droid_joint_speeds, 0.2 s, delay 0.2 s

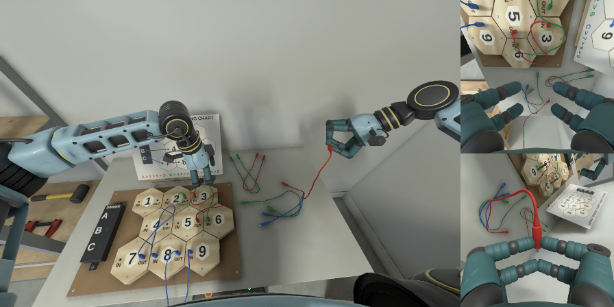R joints 26 90 -19 103 127 -75 -46, 447 -332 330, 21 62 -75, 48 61 63, 5, tips 19 -10 107, 19 11 107, -19 5 107, -19 -5 107. L joints 89 36 -87 110 -87 80 74, 421 36 254, 0 -23 -97, 100 0 0, 40, tips 19 28 112, 19 -28 112, -19 -28 112, -19 28 112. Torso joints 772. Base. Head -5 48. Camera 132 -9 671, 67 -6 -74, -9 -100 0

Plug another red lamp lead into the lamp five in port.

[0.75, 0.34, -0.61, -0.13, 0.81, -0.38, 0.77, 1.00, 0.000, 0.000, 0.000, 0.000, 0.000, 0.000, 0.000, 0.000, 0.000, 0.000, 0.000, 0.000, -0.01, -0.01, -0.01, -0.01, -0.01, -0.01, 0.00, 0.65, 0.000, 0.000, 0.000, 0.000, 0.000, 0.000, 0.000, 0.000, 0.000, 0.000, 0.000, 0.000, 0.005, 0.000, 0.000, 0.00, 0.00, 0.00]
